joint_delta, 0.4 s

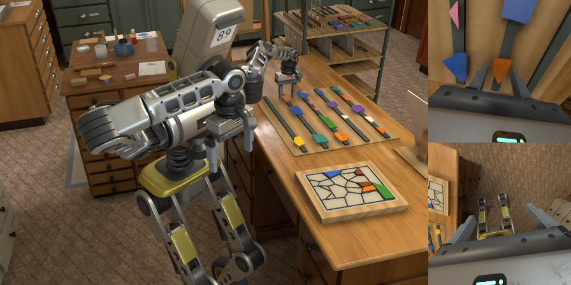R joints 137 38 -97 110 -48 98 -107, 318 -126 352, 0 0 -100, 0 -100 0, 110. L joints 85 128 -129 37 -51 69 -130, -185 732 30, 0 0 -100, -50 -87 0, 50. Torso joints 345. Base. Camera 925 -707 931, -64 55 -54, 68 73 -5

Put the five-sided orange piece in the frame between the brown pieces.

L502499498499499499500500 B500500500
